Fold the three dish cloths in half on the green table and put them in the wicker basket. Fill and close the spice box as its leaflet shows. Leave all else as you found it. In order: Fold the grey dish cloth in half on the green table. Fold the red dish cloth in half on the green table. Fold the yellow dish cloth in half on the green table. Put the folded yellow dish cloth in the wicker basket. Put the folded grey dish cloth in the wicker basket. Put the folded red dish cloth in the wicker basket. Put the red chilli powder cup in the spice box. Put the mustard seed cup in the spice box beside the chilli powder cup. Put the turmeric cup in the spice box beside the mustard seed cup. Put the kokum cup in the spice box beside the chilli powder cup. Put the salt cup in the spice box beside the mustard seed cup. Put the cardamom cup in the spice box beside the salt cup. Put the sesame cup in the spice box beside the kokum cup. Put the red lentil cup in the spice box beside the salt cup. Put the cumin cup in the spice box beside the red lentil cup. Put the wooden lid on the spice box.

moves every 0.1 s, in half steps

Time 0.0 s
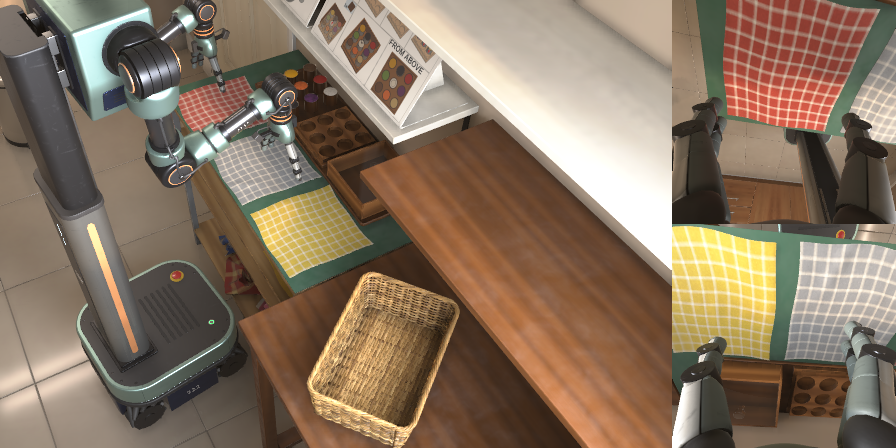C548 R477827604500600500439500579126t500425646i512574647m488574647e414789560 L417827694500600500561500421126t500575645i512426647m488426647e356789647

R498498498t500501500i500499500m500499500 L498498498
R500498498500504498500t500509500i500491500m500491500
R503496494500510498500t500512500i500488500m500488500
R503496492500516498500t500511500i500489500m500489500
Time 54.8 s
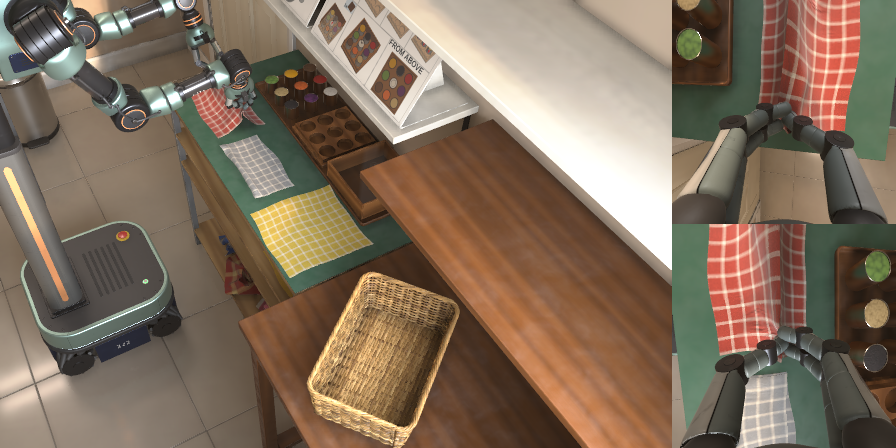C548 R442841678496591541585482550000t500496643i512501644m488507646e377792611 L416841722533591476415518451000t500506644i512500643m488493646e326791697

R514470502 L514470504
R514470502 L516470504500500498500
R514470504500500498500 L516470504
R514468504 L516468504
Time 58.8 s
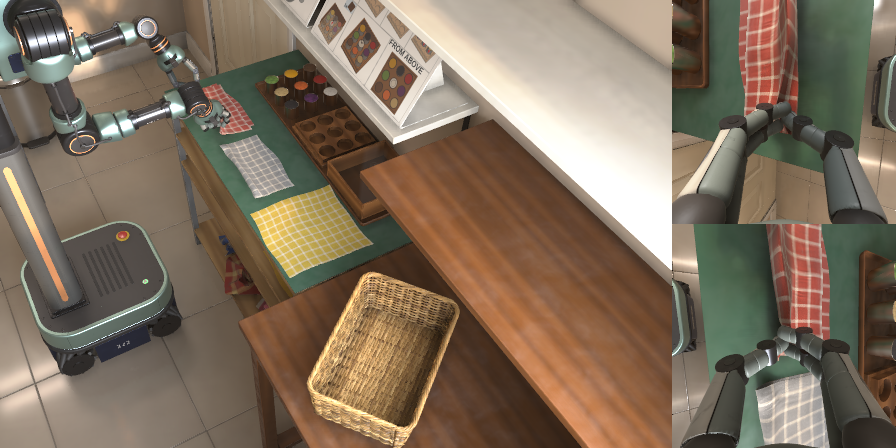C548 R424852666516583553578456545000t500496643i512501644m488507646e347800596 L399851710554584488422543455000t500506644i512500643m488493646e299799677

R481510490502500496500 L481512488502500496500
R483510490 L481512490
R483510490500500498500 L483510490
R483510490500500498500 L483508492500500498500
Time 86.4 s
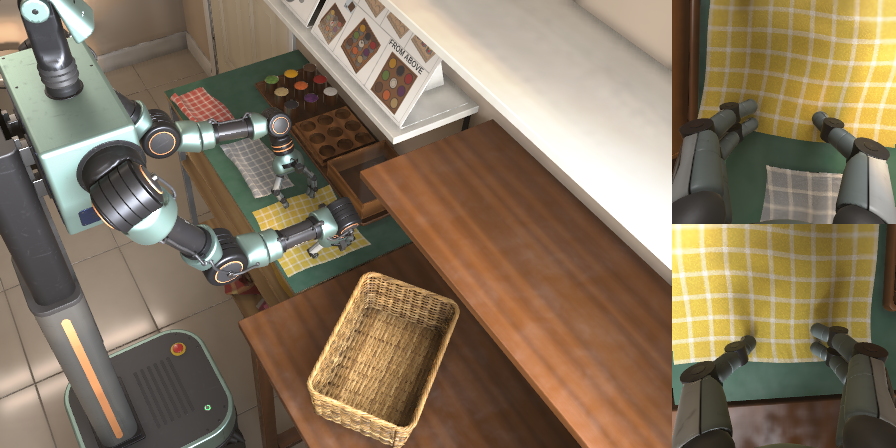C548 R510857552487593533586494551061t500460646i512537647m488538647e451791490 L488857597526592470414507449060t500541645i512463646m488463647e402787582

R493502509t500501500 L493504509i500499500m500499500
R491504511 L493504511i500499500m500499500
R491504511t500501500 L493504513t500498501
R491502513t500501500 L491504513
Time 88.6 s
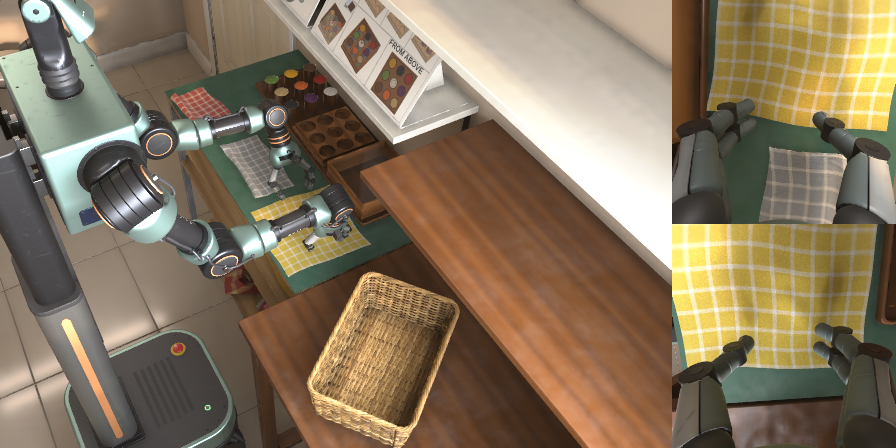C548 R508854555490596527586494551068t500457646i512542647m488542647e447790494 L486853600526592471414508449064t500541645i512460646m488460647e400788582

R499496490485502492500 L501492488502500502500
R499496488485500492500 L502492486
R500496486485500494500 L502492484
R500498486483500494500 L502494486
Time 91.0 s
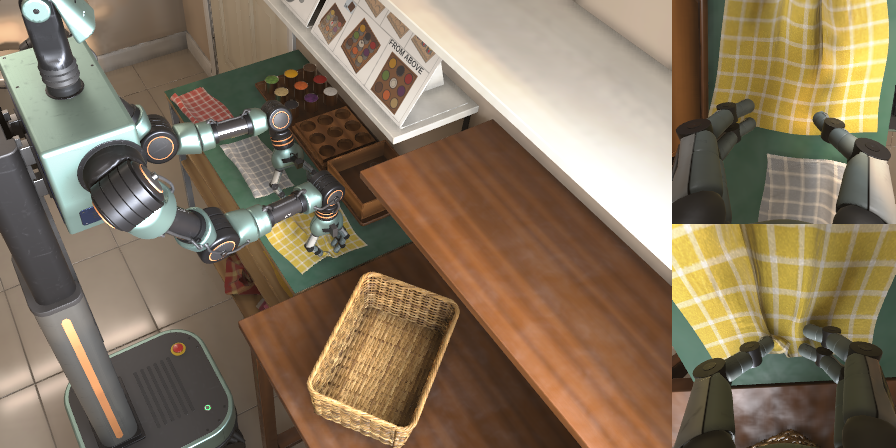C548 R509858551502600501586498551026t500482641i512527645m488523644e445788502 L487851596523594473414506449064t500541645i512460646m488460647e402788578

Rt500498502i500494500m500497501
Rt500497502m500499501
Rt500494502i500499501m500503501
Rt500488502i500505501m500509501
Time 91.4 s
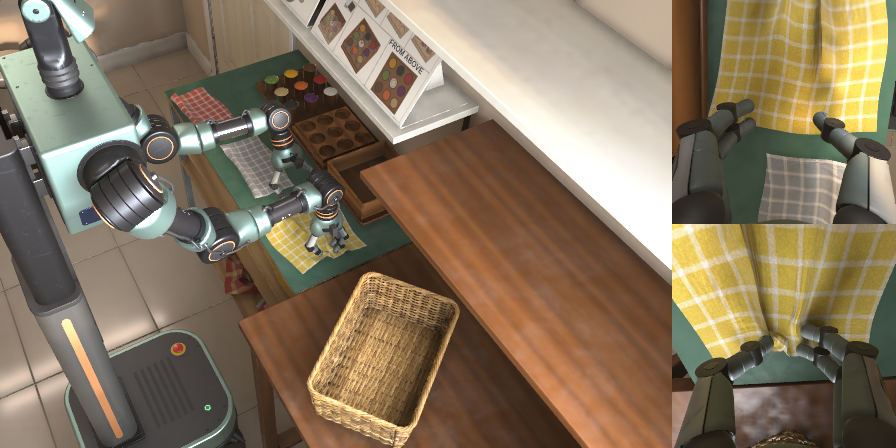C548 R509858551502600501586498551027t500479643i512526646m488521645e445788502 L487850596523594473414506449064t500541645i512460646m488460647e402788578

Rt500484502i500509501m500514501
Rt500484502i500509501m500514502
Rt500485502i500510501m500512501
Rt500486502i500508501m500510501
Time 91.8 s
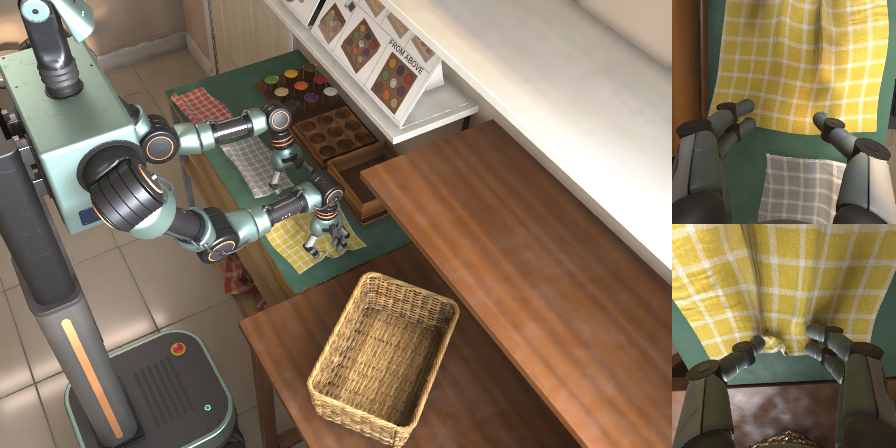C548 R508858551502600501586498551044t500470644i512532646m488531646e445788502 L487850596523594473414506449064t500541645i512460646m488460647e402788578

Rt500487502i500507501m500509501
Rt500487501i500505500
Rt500488501
Rt500496501i500498500m500498500
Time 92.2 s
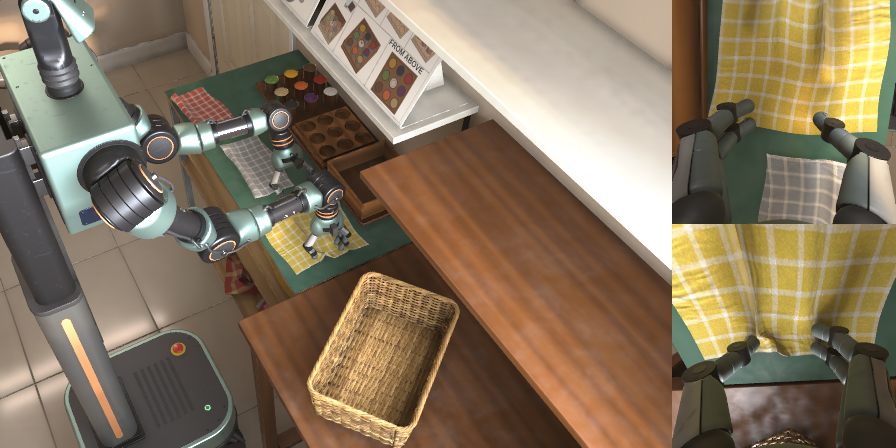C548 R509858551502600501586498551058t500463645i512538647m488538647e445788503 L487850596523594473414506449064t500541645i512460646m488460647e402788578

Rt500506500i500495500m500496500
Rt500520496i500485497m500485497
R494508495t500531490i500477494m500476494
Rt500534488i500475493m500472493
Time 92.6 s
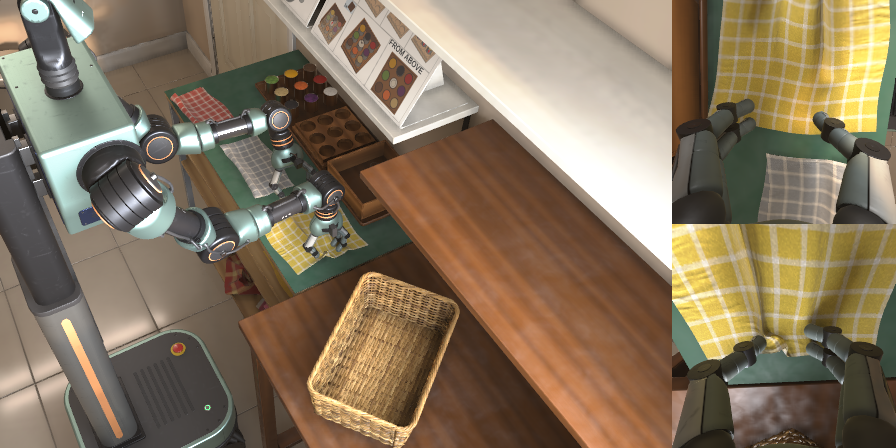C548 R508858551502600500586498551031t500479642i512525644m488528645e445788502 L487850596523594473414506449064t500541645i512460646m488460647e402788578

Rt500524491i500480495m500477495
Rt500511497i500488498m500486497
Rt500498503i500499501m500498501
Rt500487508i500507504m500507504
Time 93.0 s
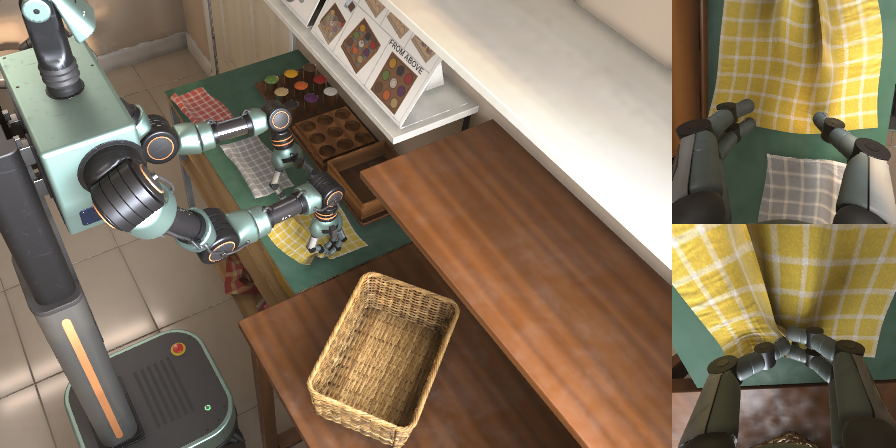C548 R508859551501600500586499551000t500498636i512510642m488510641e445788502 L487850596523594473414506449064t500541645i512460646m488460647e402788578

R498498498502500498500t500479509i500512505m500512505
Rt500480508i500512505m500513505
Rt500482506i500511504m500512504
Rt500484504i500509502m500510503
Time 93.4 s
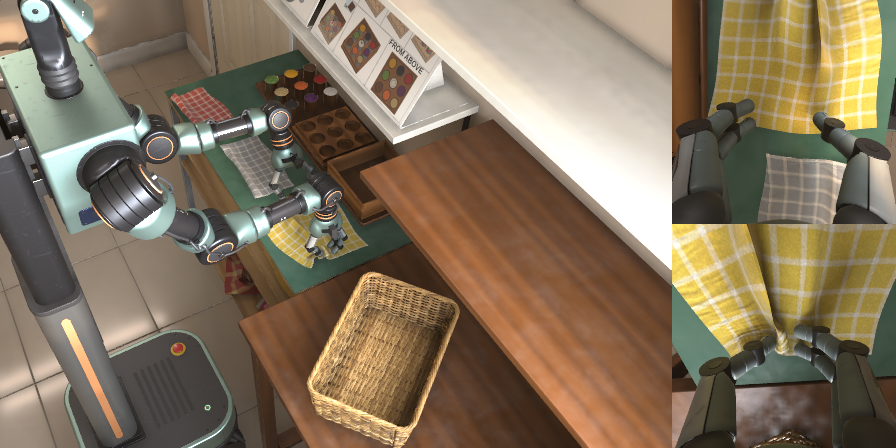C548 R508858551502600501586497551019t500483643i512519646m488519645e444788502 L487850596523594473414506449064t500541645i512460646m488460647e402788578

Rt500485503i500508501m500509502
Rt500486503
Rt500485503i500506501m500508501
R494506497i500501500
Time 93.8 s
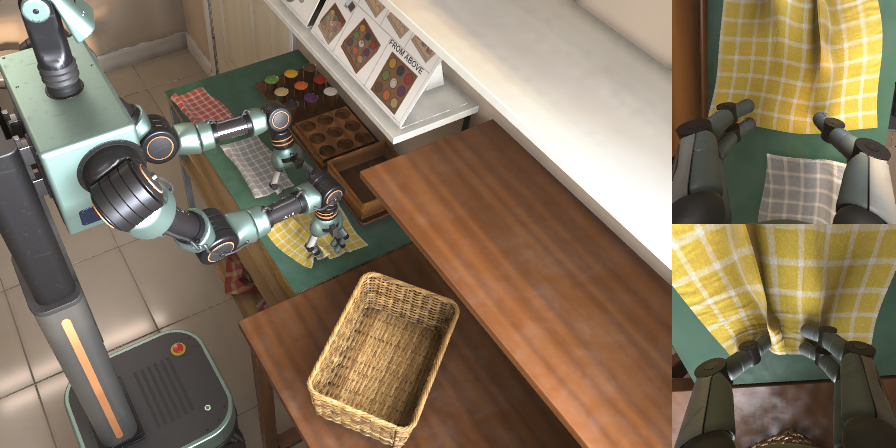C548 R509858551503600502586497551032t500477645i512527647m488525647e444788502 L487850596523594473414506449064t500541645i512460646m488460647e402788578

R496506498t500483503i500503500m500508501
R494506497t500484502m500506500
Rt500484502i500503500m500506500
Rt500485501m500505500
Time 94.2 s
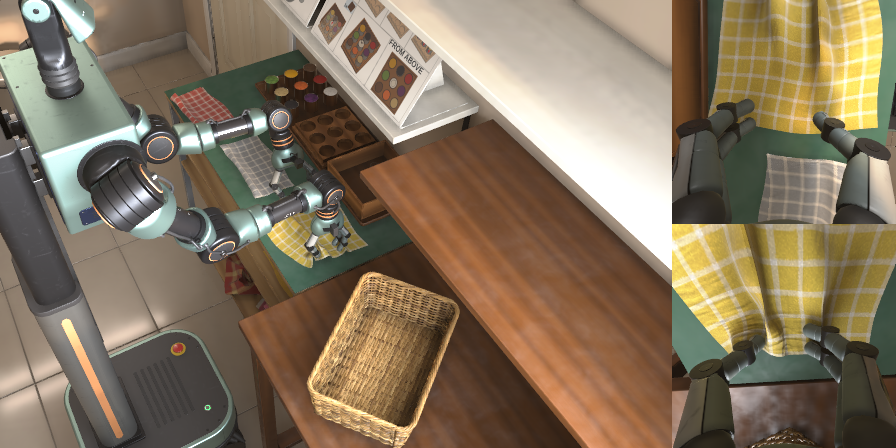C548 R509858551503600502586497551044t500469646i512529647m488532647e445788502 L487850596523594473414506449064t500541645i512460646m488460647e402788578

hold
Ri500500499m500499499
Rt500499500i500496499m500497499
Rt500512498i500491498m500490498
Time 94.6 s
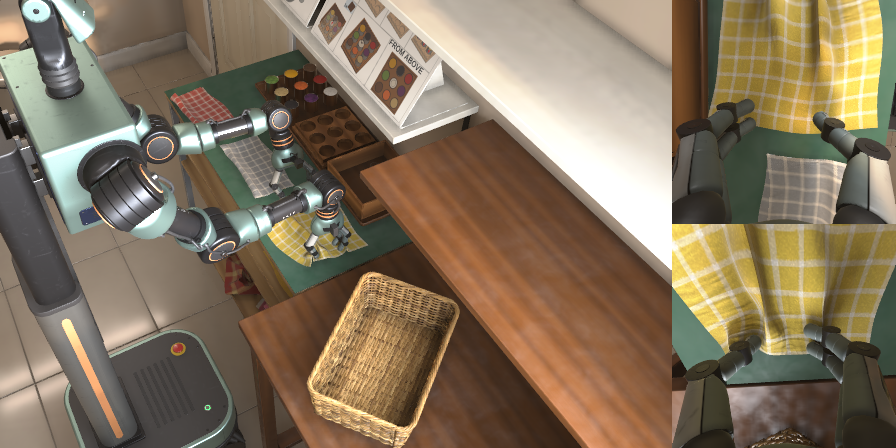C548 R509858551502600501586497551048t500466646i512529646m488533647e445788502 L487850596523594473414506449064t500541645i512460646m488460647e402788578

Rt500522494i500485496m500484497
Rt500524493i500484496m500483496
Rt500518495i500489498m500489498
Rt500504500i500495500m500495500
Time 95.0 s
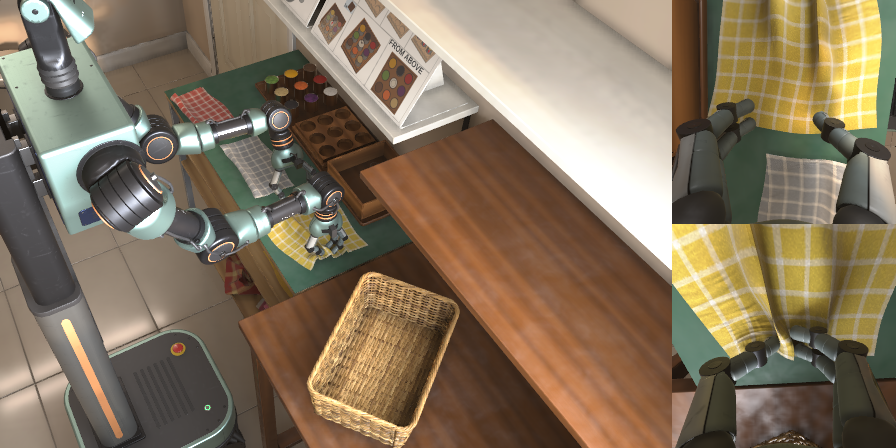C548 R508859551502600501586498551010t500489640i512513643m488518643e445788502 L487850596523594473414506449064t500541645i512460646m488460647e402788578

Rt500497503i500500502m500499501
Rt500496503m500501502
Rt500496503i500502502
Rm500502501
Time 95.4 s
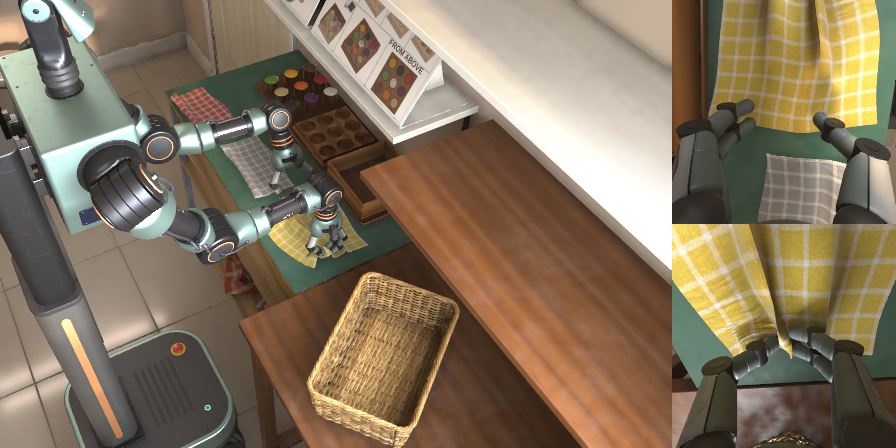C548 R508858551502600501586497551012t500486643i512513645m488517645e444788502 L487850596523594473414506449064t500541645i512460646m488460647e401788578

Rt500497502m500502501
hold
Rt500496502
Rm500502501
hold
Ri500501501
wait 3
L496498498t500499500i500501500m500501500
Rt500503499i500496499m500496499 L490498495t500496500i500503500m500503500
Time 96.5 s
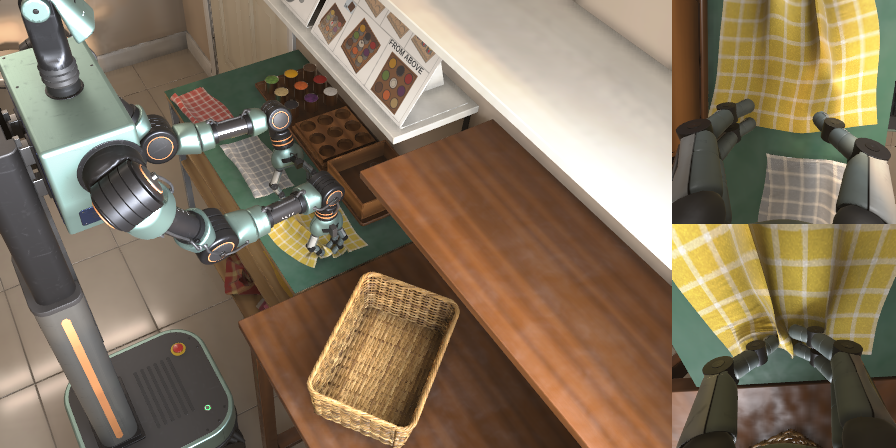C548 R509858551502600501586497551013t500485644i512513646m488518645e445788502 L487850596523594473414506449064t500541645i512460646m488460647e401788578

Rt500514494i500488495m500488496 L485500490498500498500t500485499i500511499m500511499
Rt500524488i500480491m500480492 L479500486496500496500t500495500i500504500m500504500
Rt500524486i500480490m500479491 L477500485494502495500t500484497i500513498m500513498
Rt500520488m500482493 L477502485494502495500t500506501i500497501m500497501
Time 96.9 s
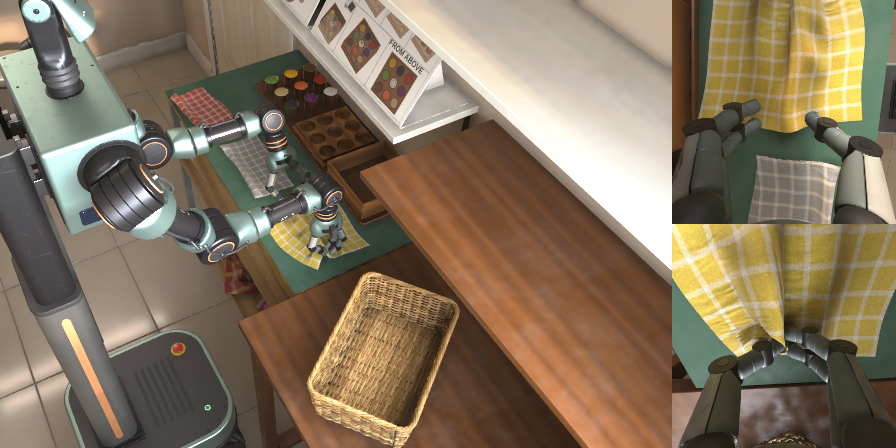C548 R508859551502600501586498551000t500493641i512507643m488510643e444788502 L483851594525592471414507449046t500531644i512468646m488468646e397791575

Ri500483492 L477506487494500495500t500507501
L483508490495500493500i500493501m500493501
Rt500520488 L489508495495500493500
Ri500482491 L494510497
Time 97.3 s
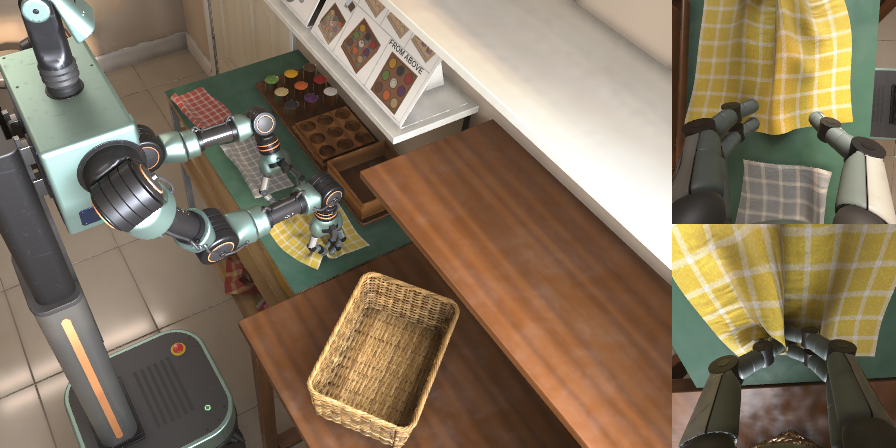C548 R508859551502600501586497551000t500493641i512506644m488510643e444788502 L480852592528590468414509449055t500537645i512464647m488464647e392793574

Rm500483492 L498514498
Rt500521488 L500516498498500500500
L498518500
L498518500
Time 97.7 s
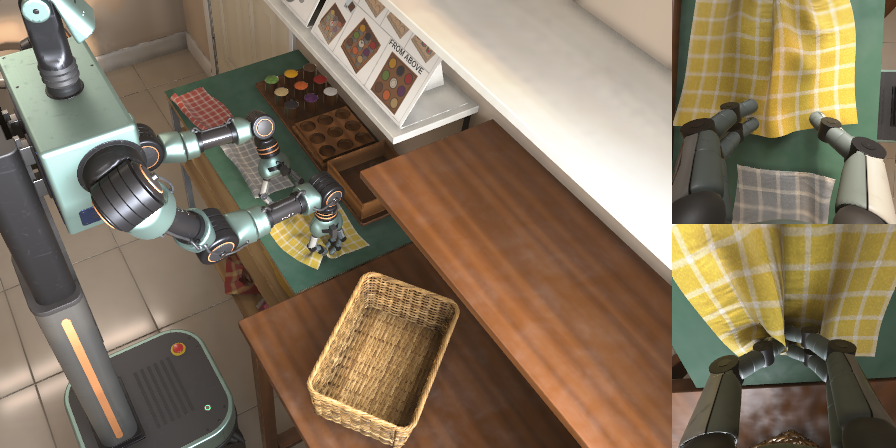C548 R508859551502600501586498551000t500494641i512507644m488510644e444788502 L480856592529589466414508449057t500538645i512463647m488464647e392793575

Ri500481491m500482492 L498516498
L498510498
Rt500521487
Ri500481490
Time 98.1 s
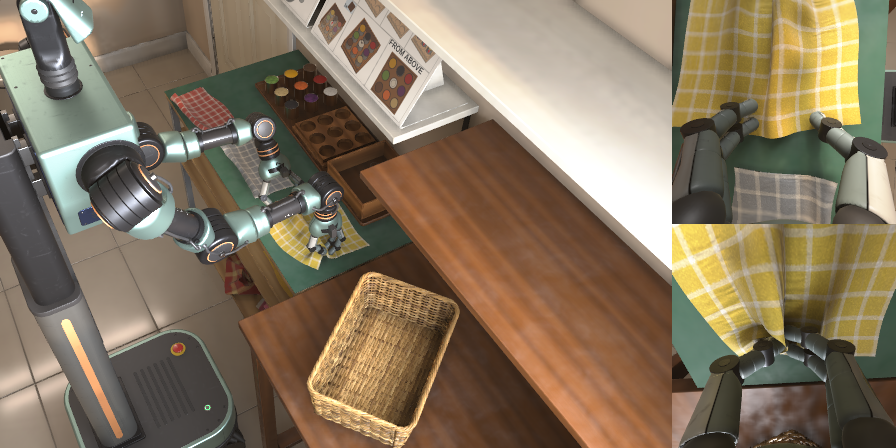C548 R508859551502600501586497551000t500494642i512506644m488510644e445788502 L480857592529589465414508449057t500538645i512463647m488463647e393793576

hold
hold
L498508498502500498500t500496500i500504499m500504499
Lt500484498i500512498m500512498
Lt500472493i500521496m500521496
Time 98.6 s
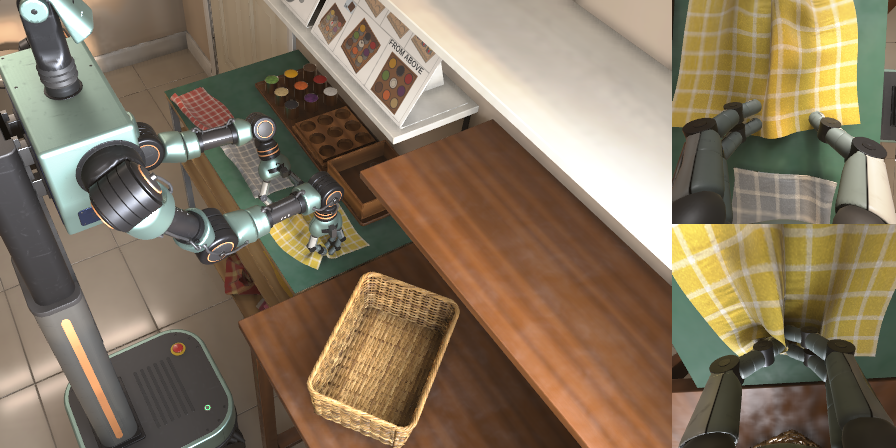C548 R508859551502600501586497551000t500494642i512506644m488510644e445788502 L479857591528589465414508449052t500537645i512468646m488467646e393793576

L500508500502500496500t500465488i500525493m500525493
Lt500473490i500521494m500524494
Rt500522487 L492506495502500498500t500514506i500491504m500495503
Lm500486506
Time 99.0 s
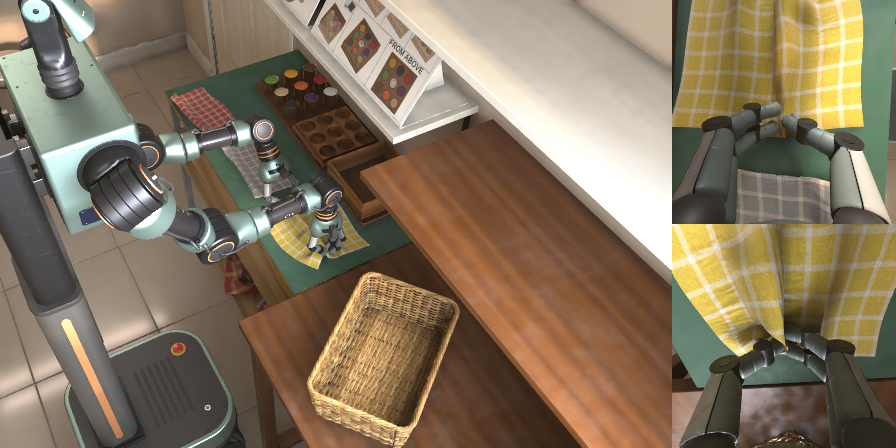C548 R508859551502600501586498551000t500494642i512506644m488509644e445788502 L480858592531589467414511449010t500513641i512484644m488486642e392793575

Lt500519508i500487505
Rm500481491 L498504498500500498500m500484506
Lm500492503
L498506498502500498500t500496500i500506499m500502501
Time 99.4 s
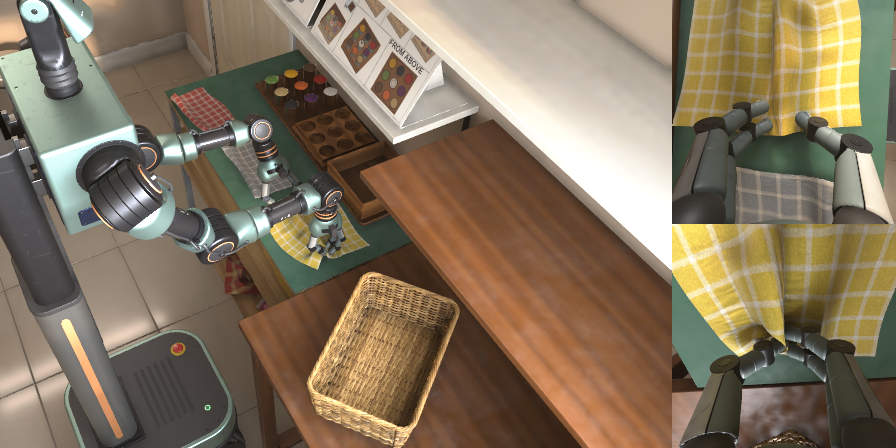C548 R508859551502600501586498551000t500494642i512506644m488510644e445788502 L480858592532589468415512449026t500521644i512476646m488480646e391793575

L496508498502500498500t500487496i500513496m500510497
L496508498502500496500t500477490i500520493m500518493
Lt500474486i500522491m500524490
L494506495500500498500t500481491i500517494m500522492
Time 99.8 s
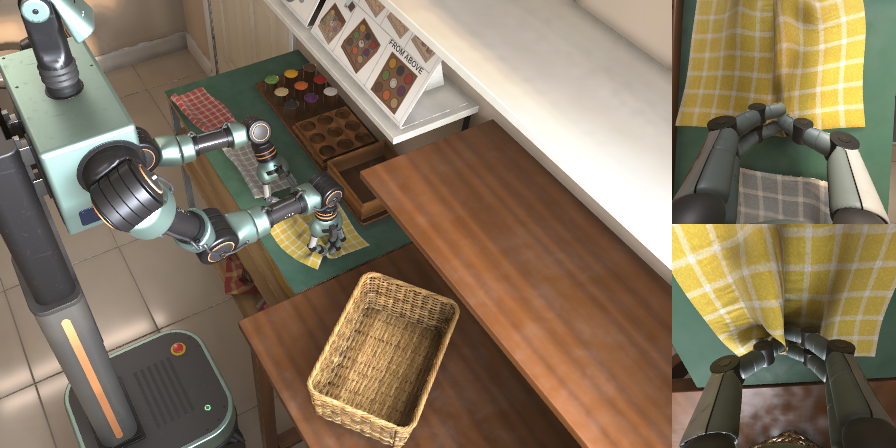C548 R508859551502600501586498551000t500494642i512506644m488509644e445788502 L480858592534589469415516450000t500500635i512496640m488490642e390794574

Ri500480490 L494502495502500496500t500490496
R500500498500500500500 L494500495t500491497i500510497m500517494
L494500495t500490496i500510496m500518493
L496500498500500500500t500492497i500508497m500514494
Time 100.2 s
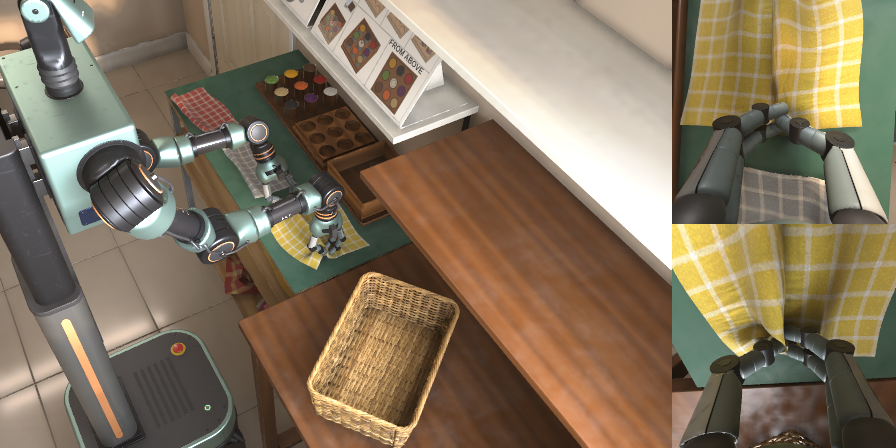C548 R508859551502600501586498551000t500494642i512506645m488509644e445788502 L480858592536588471415518450000t500499637i512497642m488493644e389795573

Lt500495499i500506498m500512496
L494502495t500500501i500503500m500508498
Lt500500501
L496502496
Lt500497499i500506498m500509497
Lt500487493i500513493m500517492
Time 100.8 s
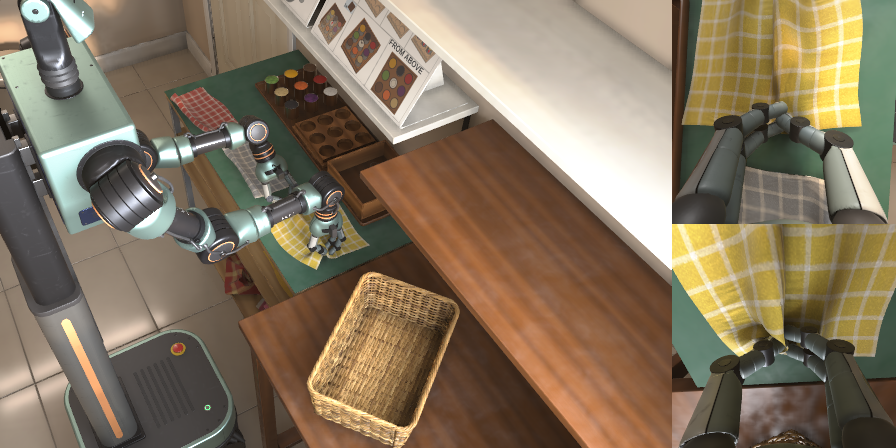C548 R508859551502600501586498551000t500494642i512506645m488509644e445788502 L480857592537588471415518450000t500500639i512496644m488494645e388795572

Lt500483489i500517491m500520489
Lt500483489m500521489
hold
Li500515492
Lt500483489
hold
Lm500522489
Li500516491
hold
R498500498 L494502495t500482488
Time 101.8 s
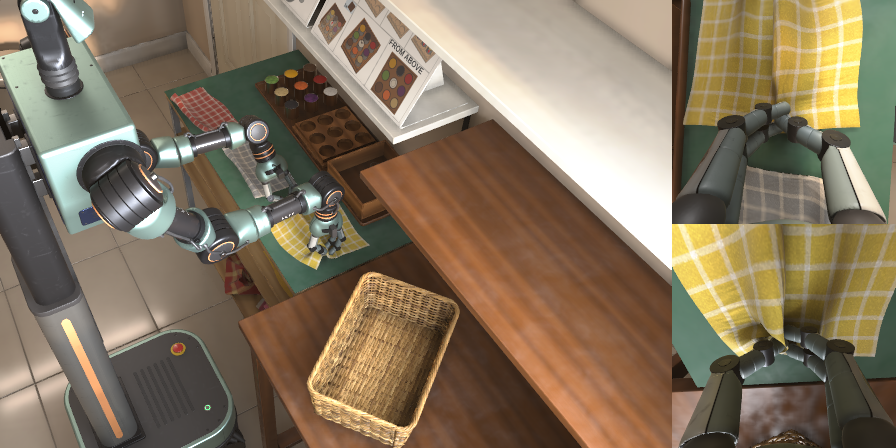C548 R508859551502600501586498551000t500494642i512506645m488509644e445788502 L480857592537588471415519450000t500499640i512499643m488494645e388795572

R498496498502500500500 L494500495
R498490498506500503500 L496494496498500502500i500516491m500523488
R498484496508500503500 L496488498
R496480496510498503500 L496484500498500502500
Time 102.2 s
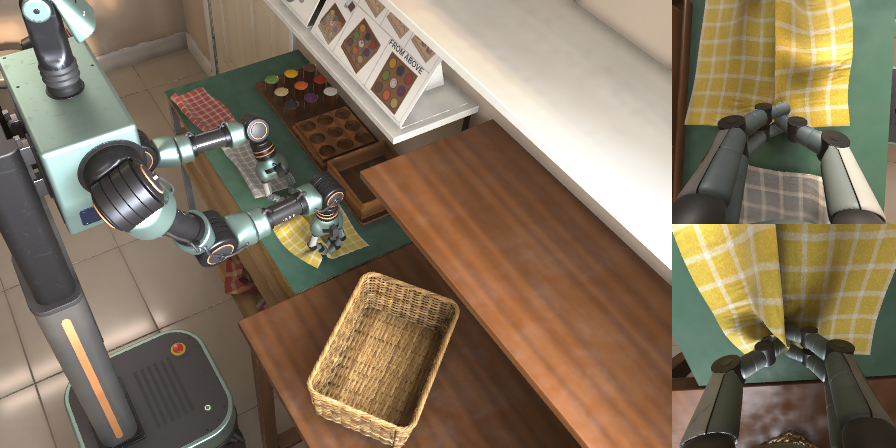C548 R508856551500600505586497551000t500495641i512507645m488508644e444789501 L480856592536588470415517450000t500499640i512499643m488496645e388795572

R496478496510498503500t500521487i500479489 L498482500496500502500t500484489i500515492m500520489
R496478496510500503500 L500478502t500488493i500511495m500516492
R498478496512500503500 L500478502t500494497i500507497m500511495
R498478496512500503500 L500480502498500500500t500496498i500505498m500509496
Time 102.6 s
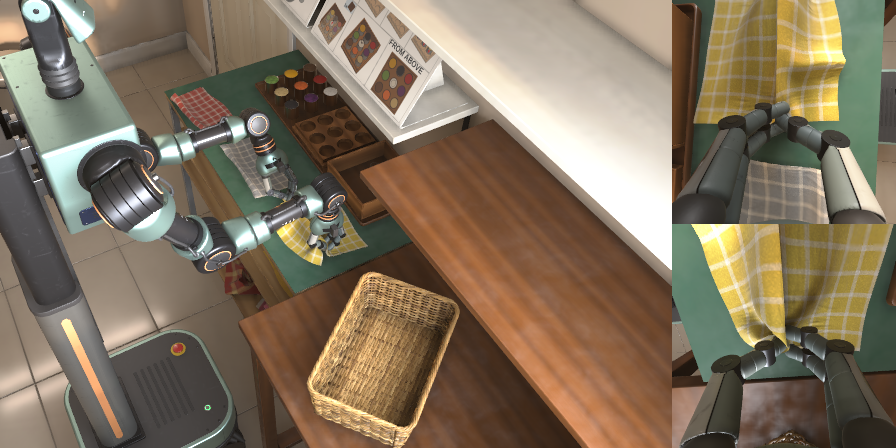C548 R508852551498599513586495551000t500495641i512507645m488508644e443791498 L480852592535588468415516449000t500500641i512498645m488496645e389795573

R496480496512500503500 L498480502t500495498i500506497m500509496
R496482498510500503500 L498482502498500502500m500509496
R498484498508500503500 L498484502t500494497
R498486498506500503500 L500488502498502500500t500493497i500507497m500509496
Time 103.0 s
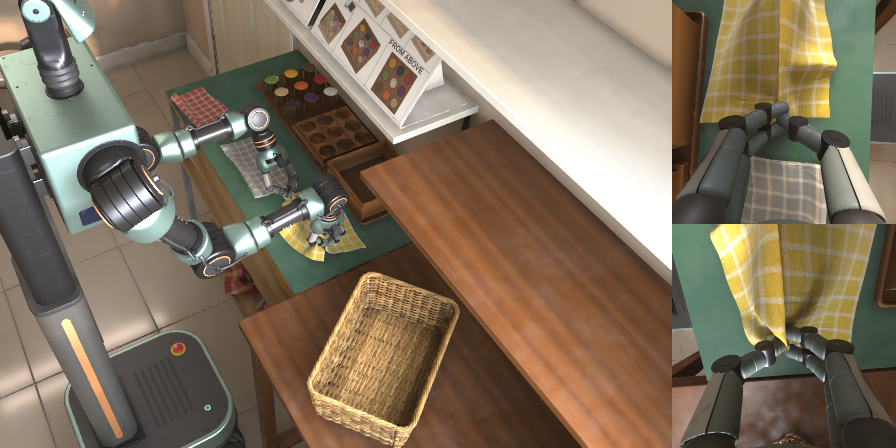C548 R507849550496598520586494551000t500495641i512507645m488508644e443792495 L480848592535588467415514449000t500500642i512497645m488497645e389794574

R498492498504500502500 L500492502
R498496498
Li500508496
Lm500510496
hold
Lt500492496
Lt500492496
L498496500t500500499i500501499m500502498
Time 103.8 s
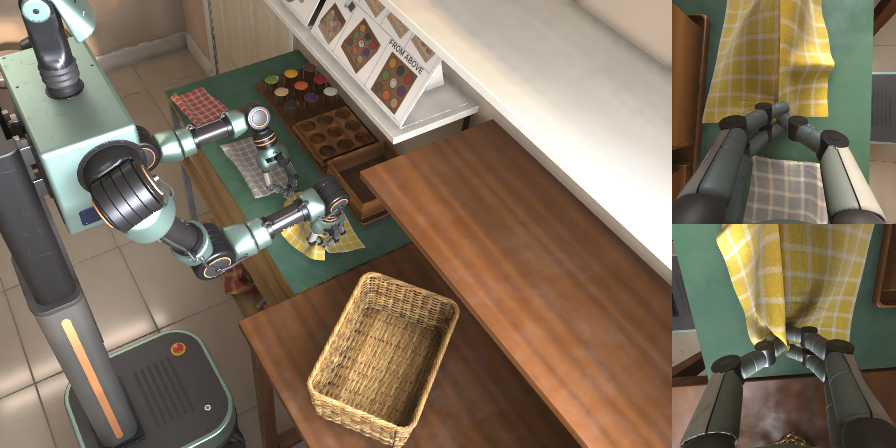C548 R507848550495598521586494551000t500495641i512507645m488508644e443792494 L480848593535587466415514450000t500500643i512498645m488497646e390794575

L500492498t500516502i500485501m500486501
L515496492498500504500t500529503i500479501m500474501
Rt500521487 L530500483495500506500i500480501m500476501
Rm500482492 L524502487t500518501i500482501m500482500
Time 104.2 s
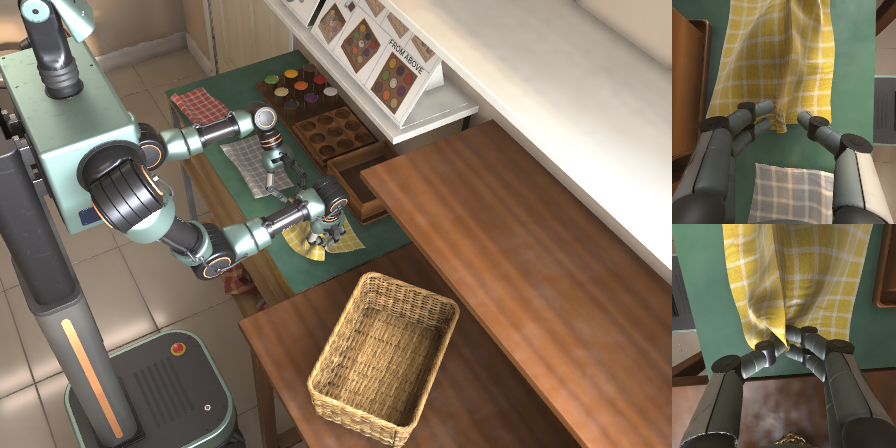C548 R507848550495598521586494551000t500495641i512507645m488508644e443792494 L484848591533587464414511450032t500526646i512478646m488476646e393792575

L509500493500500502500t500508500
Lm500496500
Rm500482491
Rt500522487
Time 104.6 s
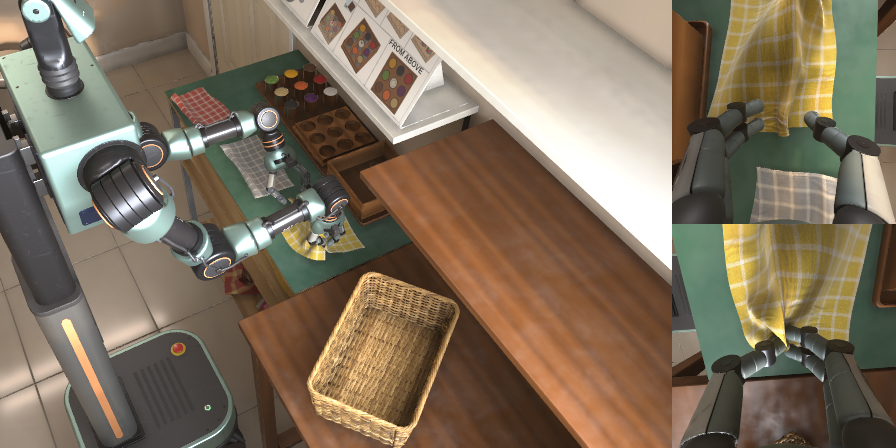C548 R507848550495598521586494551000t500495641i512507645m488507644e443792494 L485848590532588464414511450044t500531645i512470647m488470646e395792575

hold
Ri500478488 L500506500
Rt500522486 L498514500
L498518500
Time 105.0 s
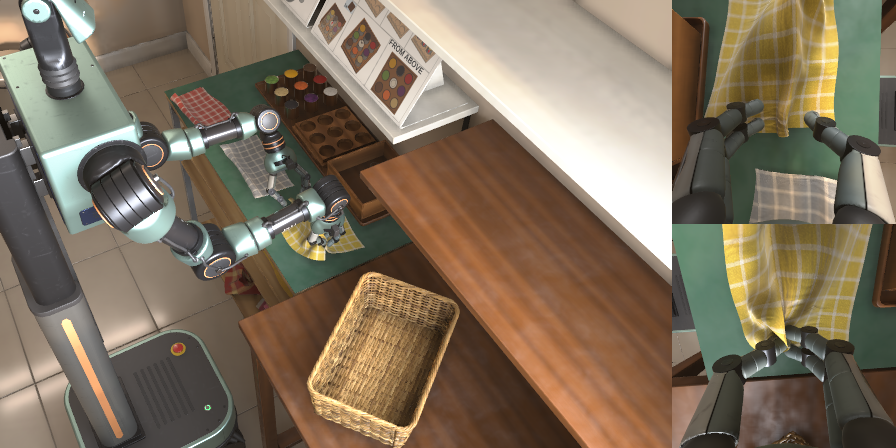C548 R507848550495598521586494551000t500496642i512507646m488507644e443792494 L485850591532588464414511450044t500531645i512470647m488470646e395792575

L498522500
L498524500
L498524498
L498522498
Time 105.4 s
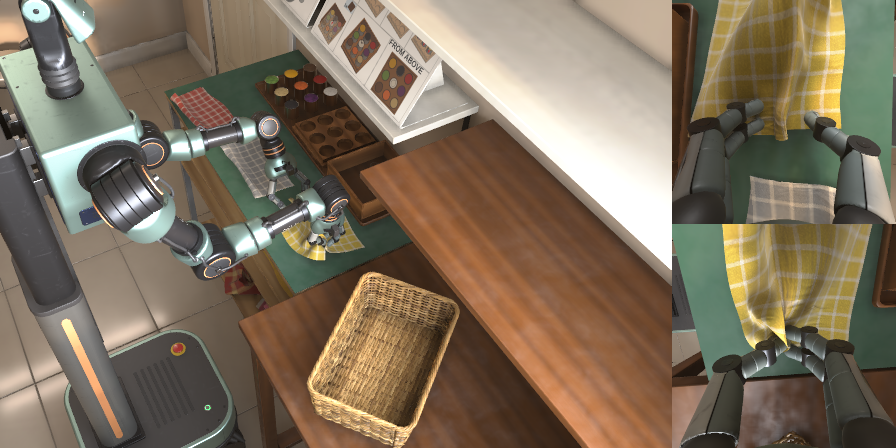C548 R507848550495598521586494551000t500496642i512507646m488507644e443792494 L485856590532588464414511450044t500531645i512470647m488470646e395791576

L498518498
L498508500
Lt500498500i500502500m500502500
Lt500492498i500507498m500506499
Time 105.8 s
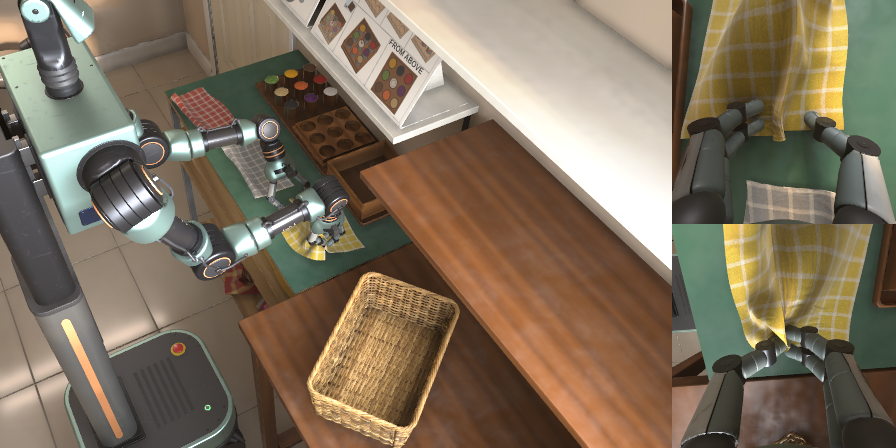C548 R507848550495598521586494551000t500496642i512507646m488507644e443792494 L485857590532588464414511450043t500531645i512470647m488471646e396791577

Lt500482495i500514496m500513497
L500502500502498498500t500472490i500522494m500521494
Lt500474489i500521493m500522493
R498496498 L498496498502500496500t500483493i500516495m500517495
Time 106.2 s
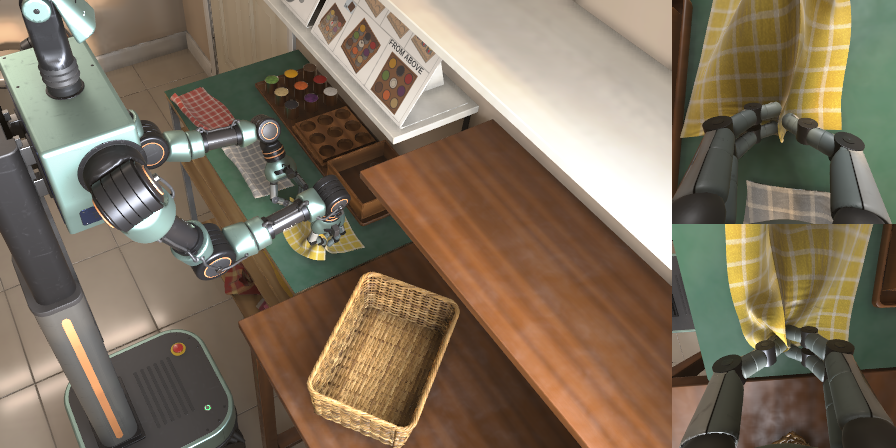C548 R507848550495598521586494551000t500496642i512507646m488507644e443792494 L485858591533588465415512449000t500506637i512490641m488488642e395791577

L496496498t500514508i500490505m500491505
L494498495500500496500t500519509i500487506m500490505
L498498498502500496500t500515508i500490505m500492504
L500498500502500496500t500504502i500498501m500496502
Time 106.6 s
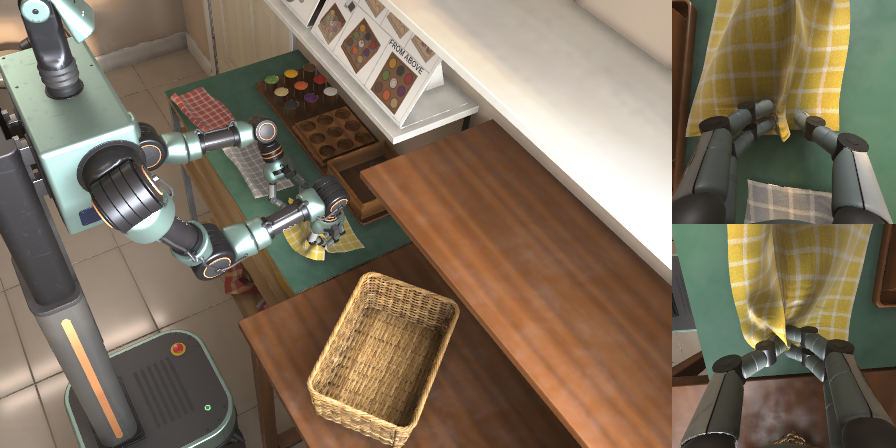C548 R507848550495598521586494551000t500496642i512507646m488507644e443792494 L485857591535587467415515450023t500520645i512480647m488480647e394792575

L498500498502500496500t500500501m500500501
Li500502500m500502500
L498502498502500496500
L498500498
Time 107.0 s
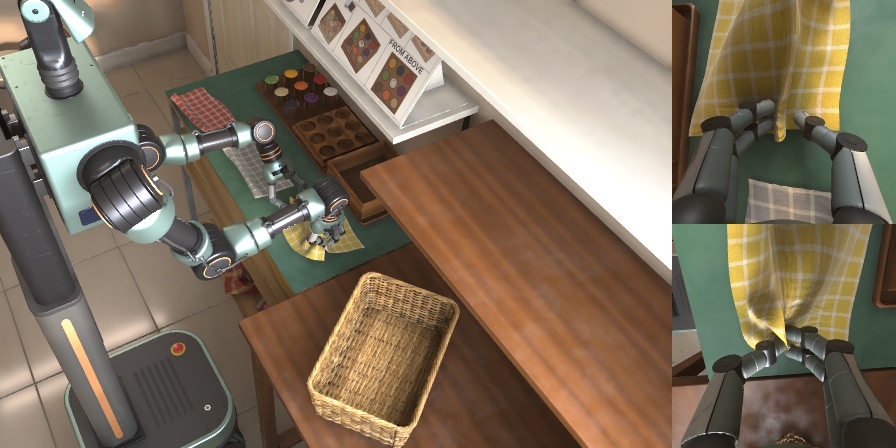C548 R507848550495598521586494551000t500496642i512507646m488507644e444792494 L485857590537587468415518450020t500519646i512482647m488481647e392793574

L498498498
L500496500500500500500
hold
hold
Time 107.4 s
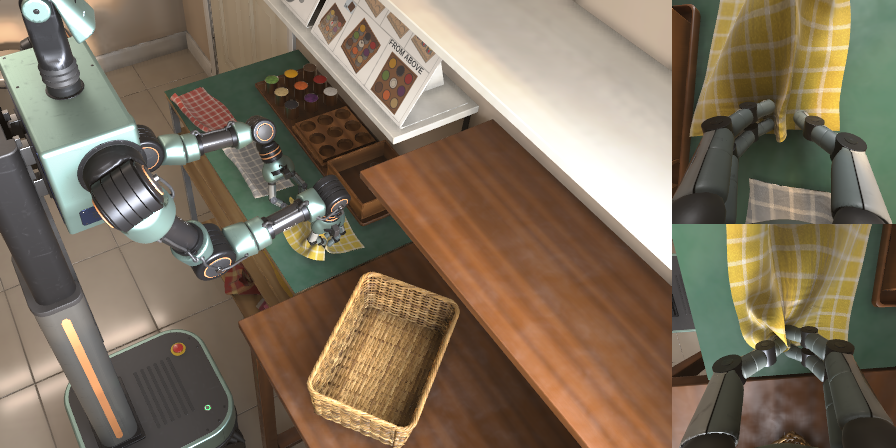C548 R507848550495598521586494551000t500496642i512507646m488507644e444792494 L485857591537587468415518450020t500519646i512482647m488481647e392793574

hold
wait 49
Lt500496500i500504500m500505500
Lt500494500i500505500m500506500
L498496498t500494500i500506500m500506500
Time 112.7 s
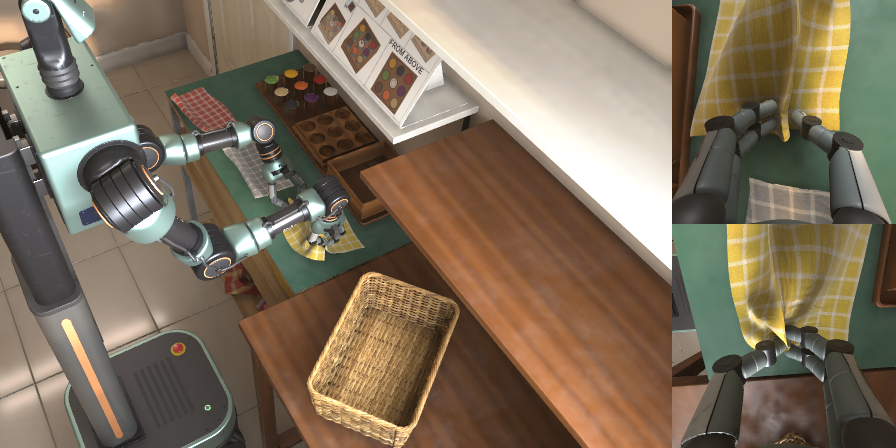C548 R507848550495598521586494551000t500496642i512507646m488507644e443792494 L485857591537587468415518450013t500515646i512485647m488486647e392793574

Lt500494500i500506500m500507500
Lt500494500i500506500m500507500
Lt500494499i500506499m500507499
Lt500494500i500506500m500508499
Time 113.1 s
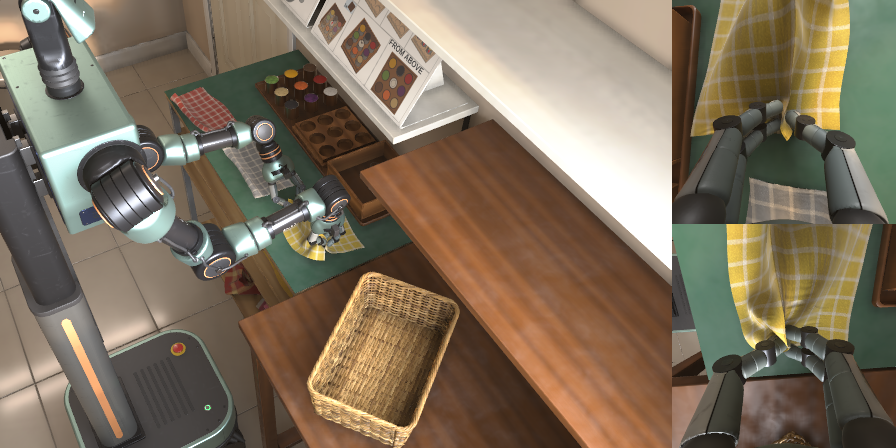C548 R507848550495598521586494551000t500496642i512507646m488507644e443792494 L485857590537587468415518450001t500510646i512491647m488490648e392793574

Lt500494500i500506500m500508499
Lt500493499m500504498
Lt500498498i500508499
Lt500485493i500512495m500514494
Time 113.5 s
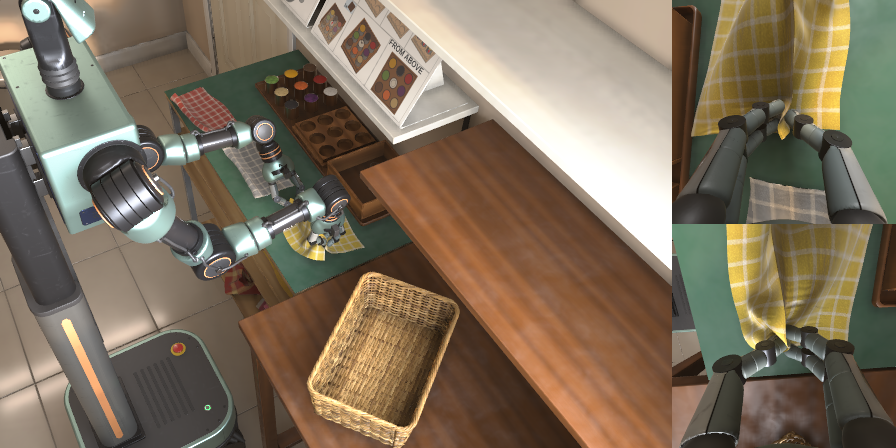C548 R507848550495598521586494551000t500496642i512507646m488507644e443792494 L485857591538587468415518450000t500509647i512493649m488490648e392793574

Lt500474485i500520489m500524489
Lt500464476i500527483m500532483
hold
Lt500466477
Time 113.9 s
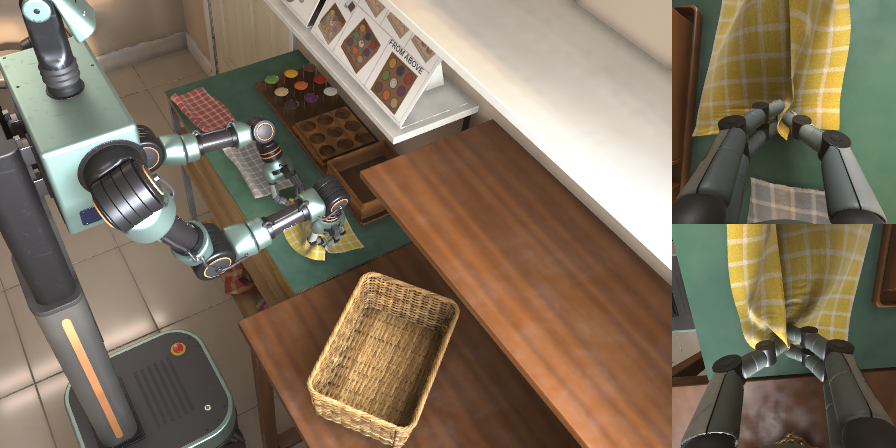C548 R507848550495598521586494551000t500496642i512507646m488507644e443792494 L485857591538587468415518450000t500506646i512493648m488493648e392793574

Lt500468478m500528484
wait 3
R498496498502498500500 L494492497
R498494500504498498500 L494486499498500502500
R496492498 L492482499
